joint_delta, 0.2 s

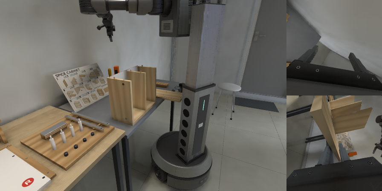R joints 8 16 -101 41 28 61 120, 162 -23 751, 5 100 -1, 0 1 100, 30. L joints 93 69 -97 114 -33 -17 12, 618 347 1231, 75 -34 -57, 52 -24 82, 100. Torso joints 921. Base. Camera -790 856 1279, 79 -46 -40, -52 -86 -3

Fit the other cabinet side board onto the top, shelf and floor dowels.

R501473488481508489508500 L500500500500500499500500 B500500500
